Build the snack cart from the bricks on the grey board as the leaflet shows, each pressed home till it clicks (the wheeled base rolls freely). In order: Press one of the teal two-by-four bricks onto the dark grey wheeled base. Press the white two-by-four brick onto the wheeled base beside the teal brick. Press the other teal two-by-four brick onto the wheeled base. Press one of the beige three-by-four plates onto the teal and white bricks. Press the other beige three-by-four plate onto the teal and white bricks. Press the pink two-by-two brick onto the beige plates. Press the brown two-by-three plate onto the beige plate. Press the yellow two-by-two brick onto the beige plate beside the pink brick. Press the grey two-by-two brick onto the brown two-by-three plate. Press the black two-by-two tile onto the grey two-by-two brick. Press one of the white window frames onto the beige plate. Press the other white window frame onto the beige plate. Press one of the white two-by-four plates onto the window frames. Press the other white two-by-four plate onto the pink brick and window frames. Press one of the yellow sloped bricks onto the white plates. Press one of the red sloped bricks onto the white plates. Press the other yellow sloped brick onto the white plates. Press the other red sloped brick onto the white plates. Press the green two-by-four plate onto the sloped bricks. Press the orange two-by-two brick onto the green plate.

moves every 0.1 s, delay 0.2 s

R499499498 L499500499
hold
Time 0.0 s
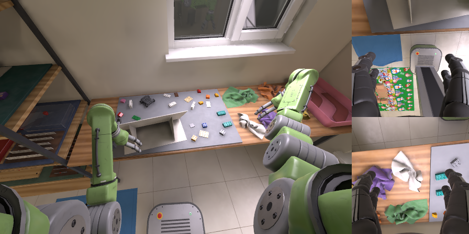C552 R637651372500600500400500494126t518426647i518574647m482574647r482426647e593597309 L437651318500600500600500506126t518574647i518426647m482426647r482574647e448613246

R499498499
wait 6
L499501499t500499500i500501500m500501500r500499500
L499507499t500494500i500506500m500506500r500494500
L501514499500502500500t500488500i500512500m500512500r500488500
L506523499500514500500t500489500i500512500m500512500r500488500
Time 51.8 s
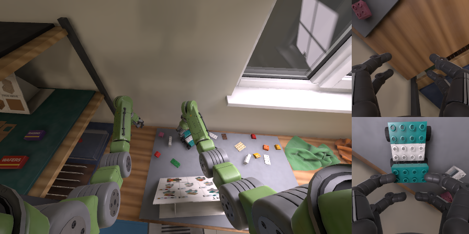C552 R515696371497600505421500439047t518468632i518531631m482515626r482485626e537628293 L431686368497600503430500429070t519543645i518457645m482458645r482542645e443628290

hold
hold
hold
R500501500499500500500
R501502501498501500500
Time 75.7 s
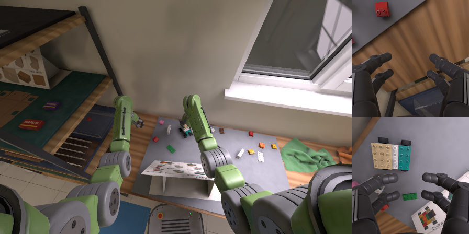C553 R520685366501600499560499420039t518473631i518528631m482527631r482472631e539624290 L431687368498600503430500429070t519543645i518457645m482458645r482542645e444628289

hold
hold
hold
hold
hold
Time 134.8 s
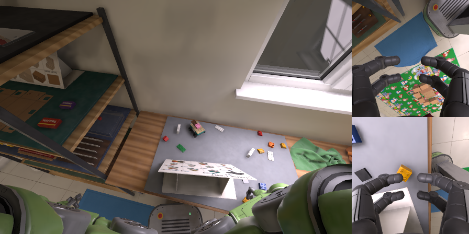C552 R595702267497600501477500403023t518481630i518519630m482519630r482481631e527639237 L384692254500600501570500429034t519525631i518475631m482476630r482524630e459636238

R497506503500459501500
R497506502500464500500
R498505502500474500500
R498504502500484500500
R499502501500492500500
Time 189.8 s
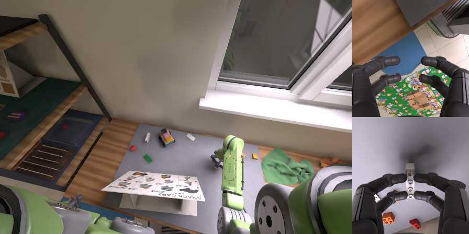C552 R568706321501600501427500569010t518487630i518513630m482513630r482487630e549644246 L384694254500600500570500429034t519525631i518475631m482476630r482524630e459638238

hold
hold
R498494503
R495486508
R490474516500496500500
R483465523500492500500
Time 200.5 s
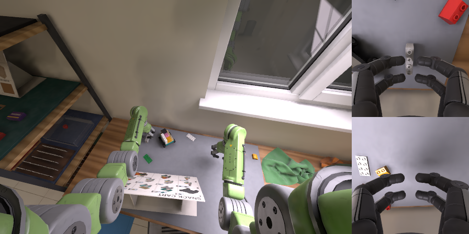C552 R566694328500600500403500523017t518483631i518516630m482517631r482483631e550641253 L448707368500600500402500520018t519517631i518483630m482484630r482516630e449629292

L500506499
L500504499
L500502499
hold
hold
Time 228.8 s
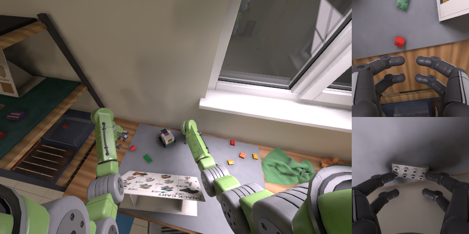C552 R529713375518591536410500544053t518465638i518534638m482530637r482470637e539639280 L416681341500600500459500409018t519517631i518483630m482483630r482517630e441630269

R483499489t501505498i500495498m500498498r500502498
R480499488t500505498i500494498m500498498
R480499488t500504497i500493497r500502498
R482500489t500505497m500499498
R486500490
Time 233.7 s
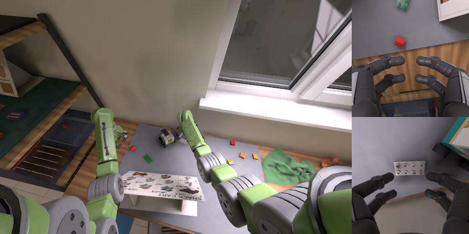C552 R515710367504600506414500551054t518465635i518534634m482535634r482466634e535632290 L416681341500600500459500409018t519517631i518483630m482483630r482517630e441630268

Rt500499502i500501500m500499500r500499500
R501501499t500501500i500499500r500501500
R501507499t500501497i500501501m500502501r500499501
R501512499i500501500m500502500
R501513499m500501500r500499500
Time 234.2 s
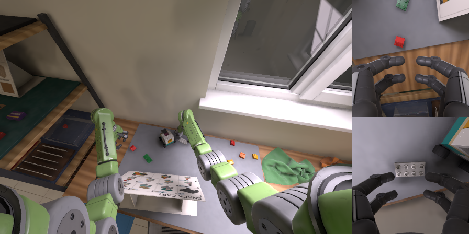C552 R515710367502600504414500551052t518465636i518533633m482532633r482467633e535631292 L416681341500600500459500409018t519517631i518483630m482483630r482517630e441630269

R501510498501501499500
R500507498
R500504499
R501503498
hold
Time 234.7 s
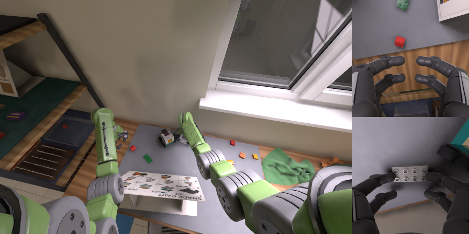C552 R515716367503600505414500551051t518466633i518534633m482534633r482466633e534631293 L416681341500600500459500409018t519517631i518483630m482483630r482517630e441630268

Ri500501501
hold
Rt500503498i500497498m500497497r500503497
Rt500505497i500495498m500495497r500505497
Rt500505498r500505498
Rt500499501i500501500m500496500r500504500
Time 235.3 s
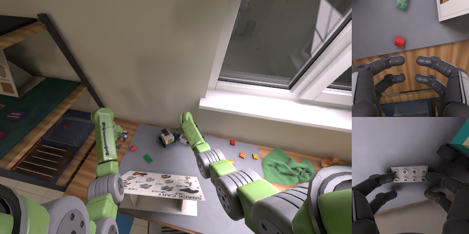C552 R515716367503600505414500551051t518467633i518533632m482533633r482467633e534631294 L416681341500600500459500409018t519517631i518483630m482483630r482517630e441630269

Rm500495500r500505500
Rt500502501i500495499m500496499r500503499
Rt500505499i500491497m500493497r500506497
Rt500507499i500487496m500492496r500508496
Ri500488496
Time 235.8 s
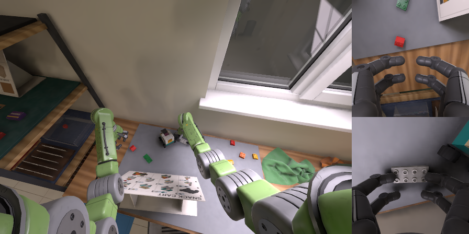C552 R515716367503600505414500551048t518468632i518532631m482526631r482474630e534631293 L416681341500600500459500409018t519517631i518483630m482483630r482517630e441630269

Rt500509496i500486495m500494498r500506498
Ri500486496m500497500r500503500
hold
hold
R501499498
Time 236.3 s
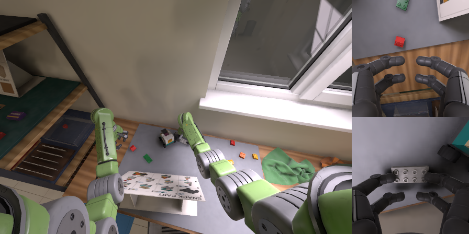C552 R515716367503600505414501551047t518468631i518531631m482517627r482482627e534631293 L416681341500600500459500409018t519517631i518483630m482483630r482517630e441630269

R501497498
R500493498
R500487499
R501484499
R501486499
R500491499
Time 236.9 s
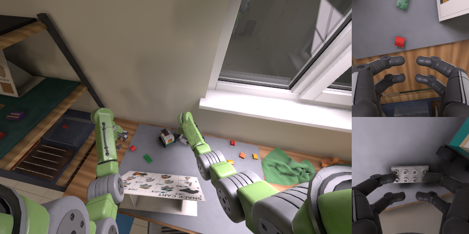C552 R515714367503600505414500551047t518468631i518531631m482517627r482483627e535631292 L416681341500600500459500409018t519517631i518483630m482483630r482517630e441630268

hold
hold
R501500499
R501498499
R500492500
R497482502500498500500
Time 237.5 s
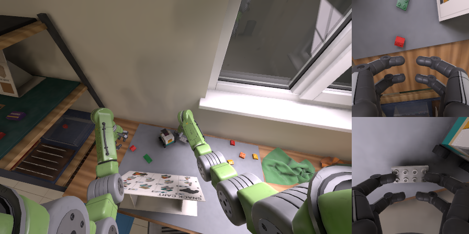C552 R515710367503600505414501551047t518468631i518531631m482517627r482483627e535632291 L416681341500600500459500409018t519517631i518483630m482483630r482517630e441630268

R493467505500488501500
R489454507500477501500
R485447509500468500500
R481449509500463500500
R475462509499464500500
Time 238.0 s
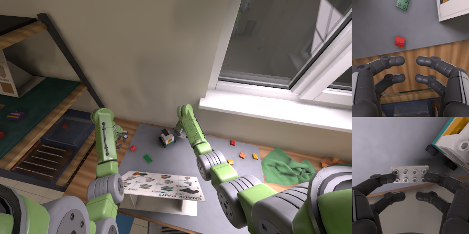C552 R512697369502600506407499537047t518468631i518531631m482517627r482483627e534630292 L416681341500600500459500409018t519517631i518483630m482483630r482517630e441630268

R469477507499467500500
R460489501500467500500
R454498494500467501500
R457509488500474501500
R466516488500483501500
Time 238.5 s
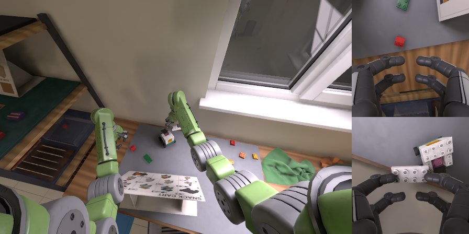C552 R497681373498600505403500474047t518468631i518531631m482517627r482483627e527621298 L416681341500600500459500409018t519517631i518483630m482483630r482517630e441630268

R479517490500492500500
R489512494
R497507497t500508497i500485494
hold
hold
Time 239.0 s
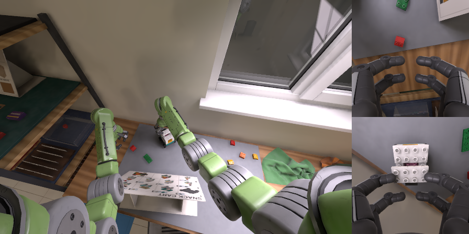C552 R481687368497600504414500448047t518468631i518531631m482517627r482483627e520620298 L416681341500600500459500409018t519517631i518483630m482483630r482517630e441630268

hold
hold
hold
R500500499
R500502499501500501500
R501504499
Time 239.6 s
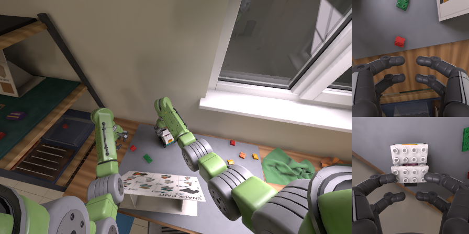C552 R481688368497600504414499449047t518468631i518531631m482517627r482483627e520620298 L416681341500600500459500409018t519517631i518483630m482483630r482517630e441630268

R502504499
R501502499
hold
hold
hold
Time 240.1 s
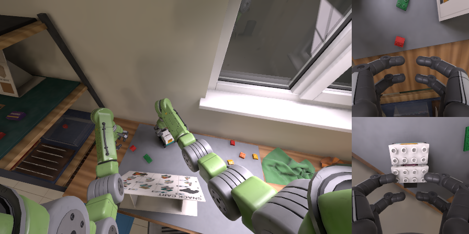C552 R481690368496600505414499449047t518468631i518531631m482517627r482483627e520621297 L416681341500600500459500409018t519517631i518483630m482483630r482517630e441630268

hold
R502500498499500500500
R502501498
hold
R501501499
R501502498
R502502498
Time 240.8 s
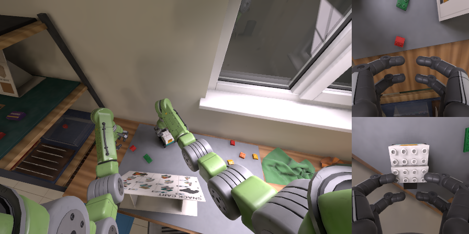C552 R481691368496600504414499449047t518468631i518531631m482517627r482483627e520620298 L416681341500600500459500409018t519517631i518483630m482483630r482517630e441630268

R502502498
R502505498
R502508497
R502511497
R502512497
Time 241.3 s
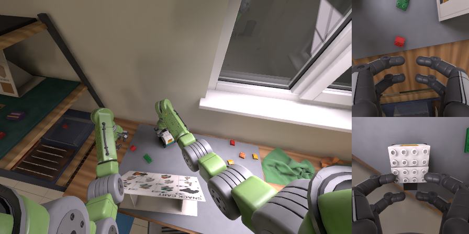C552 R481692368496600504414499449047t518468631i518531631m482517627r482483627e521621298 L416681341500600500459500409018t519517631i518483630m482483630r482517630e441630269

hold
hold
R503507497i500486497
R502504497500500500500
R502501498
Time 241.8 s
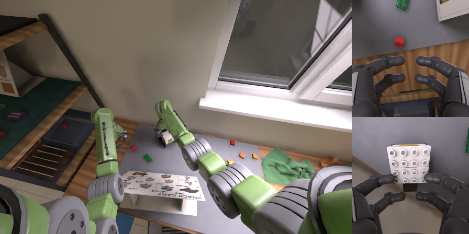C552 R481693369496600504414499449047t518468630i518531630m482517627r482483627e520620299 L416681342500600500459500409018t519517631i518483630m482483630r482517630e441630270

R502499498
hold
hold
hold
hold
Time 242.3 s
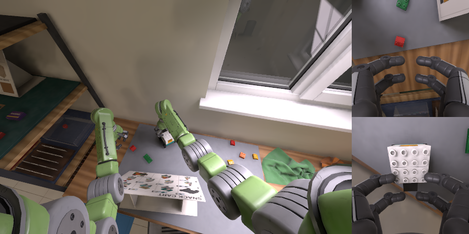C552 R481692368497600504414499448047t518468631i518531631m482517627r482483627e521621297 L416681341500600500459500409018t519517631i518483630m482483630r482517630e441630268

R501500499
hold
Rt500504499i500493498
Rt500501500i500499500
Rt500499501i500501500m500501500r500499500
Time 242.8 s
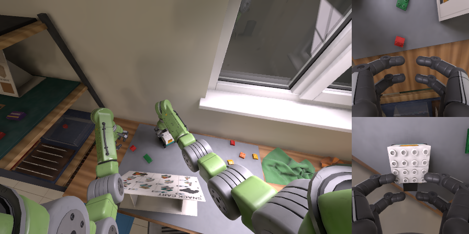C552 R481692368496600504414499448047t518468631i518531631m482517627r482483627e520621298 L416681341500600500459500409018t519517631i518483630m482483630r482517630e441630269

Rt500499502i500502501m500502500r500498500
Rt500497504i500503502m500503500r500497500
Rt500496506i500504504m500504500r500496500
Rt500489512i500510511m500514506r500486507
Rt500483514i500515516m500517516r500483516
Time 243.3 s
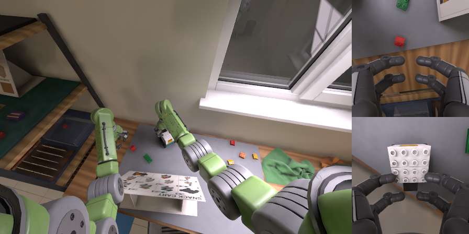C552 R481692368497600504414499449048t518468632i518532632m482518627r482481627e520621298 L416681341500600500459500409018t519517631i518483630m482483630r482517630e441630269

Ri500511512m500519516r500481516
Rt500484508i500502504m500513511r500487511
Rt500487504i500496499r500494504
Rt500490502
Rt499491500
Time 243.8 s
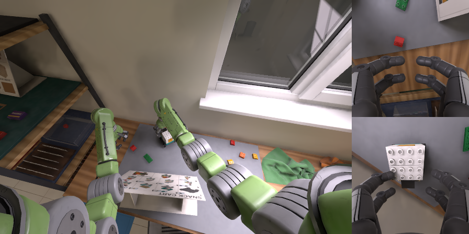C552 R481689370498600505414501449068t519463643i518547647m482540644r482459644e520620300 L417681342500600500459500409018t519517631i518483630m482483630r482517630e441630270

hold
Rt499494501
R502503499t500497502
R501494499t500500502
R500491498t501502502
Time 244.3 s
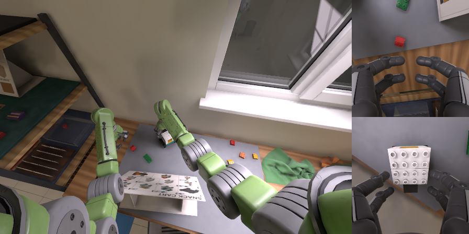C552 R481693368498600504414500449073t518454644i518543646m482543645r482457645e520620298 L416681341500600500459499409018t519517631i518483630m482483630r482517630e441630269

R500488498t500504500
R501486499
R507486496
R517485492
R531483484499497500500
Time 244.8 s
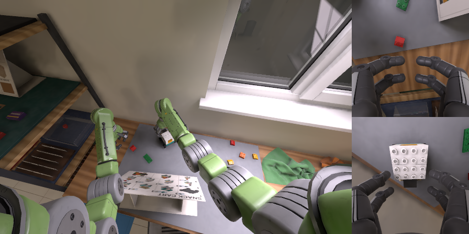C552 R481689368496600504414499449071t518456645i518543646m482543645r482457645e521621297 L416681341500600500459500409018t519517631i518483630m482483630r482517630e441630269

R543477477500493500500
R552473472500487500500
R556473470499479499500
R558477471499473499500
R560482473499469499500
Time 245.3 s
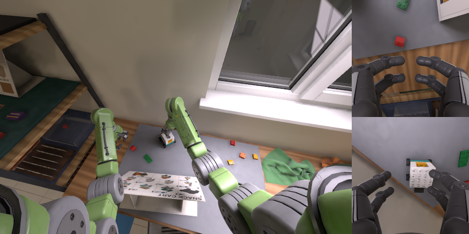C552 R498678359495600505420499440070t518457645i518543646m482543645r482457645e531628286 L416681341500600500459500409018t519517631i518483630m482483630r482517630e441630268

R562488475499466499500
R563494476499463499500
R564498477500462499500
R566500478500460498500
R566500479500459498500
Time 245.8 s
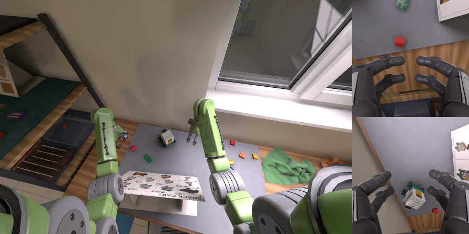C552 R529669346494600502465499406070t518457645i518543646m482543645r482457645e545627271 L416681341500600500459500409018t519517631i518483630m482483630r482517630e440630269

R566500480499459499500
R567501483499459499500
R567504485500459499500
R566509487500460499500
R565517489500461499500
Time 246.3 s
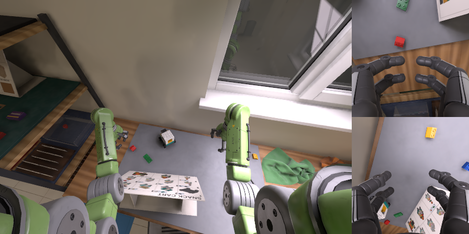C552 R563669336494600498536500407070t518457645i518543646m482543645r482457645e552622263 L416681341500600500459500409018t519517631i518483630m482483630r482517630e440630269

R562526492500463499500e517493510 Le500501501
R558535495501465499500
R556540497501467499500
R555542497501470499500
R552541498501476499500
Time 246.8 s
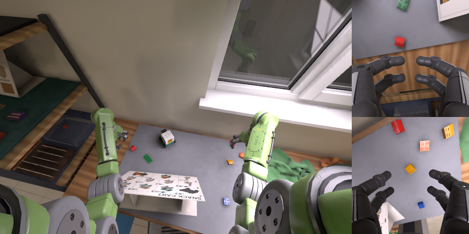C552 R596680332496600495587501450070t518457645i518543646m482543645r482457645e561619267 L416681341500600500459500409018t519517631i518483630m482483630r482517630e440630269

R550541498501484498500
R545536498501492498500
R536528498501497499500
R525519499
R515512499
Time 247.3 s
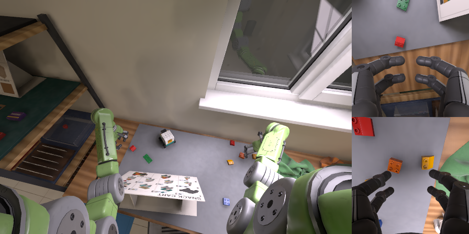C552 R622702331498600494599501485070t518457645i518543646m482543645r482457645e575621277 L416681341500600500459500409018t519517631i518483630m482483630r482517630e440630269

R507506499
hold
hold
hold
hold
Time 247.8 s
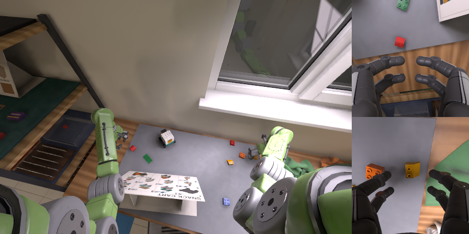C552 R630708331498600495599501485070t518457645i518543646m482543645r482457645e581621280 L416681341500600500459500409018t519517631i518483630m482483630r482517630e440630269

hold
hold
R499499499
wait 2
R499498499
hold
Rt500503496i500497496m500497496r500503496
Rt500507492i500492489m500492489r500508489
